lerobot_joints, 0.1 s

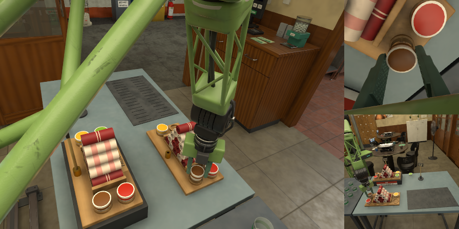R joints 18 54 101 0 25 -19, 837 -258 47, 0 0 -100, 1 -100 0, 43. Torso joints 736. Base. Camera 385 -221 595, 79 11 -60, 21 -97 9
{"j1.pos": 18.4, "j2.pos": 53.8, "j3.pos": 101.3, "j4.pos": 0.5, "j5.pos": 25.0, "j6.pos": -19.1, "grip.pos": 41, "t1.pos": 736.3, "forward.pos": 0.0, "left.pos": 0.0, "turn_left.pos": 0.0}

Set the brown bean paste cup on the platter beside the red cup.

{"j1.pos": 18.4, "j2.pos": 53.9, "j3.pos": 101.3, "j4.pos": 0.5, "j5.pos": 24.9, "j6.pos": -19.1, "grip.pos": 39, "t1.pos": 736.2, "forward.pos": 0.1, "left.pos": 0.1, "turn_left.pos": 0.0}
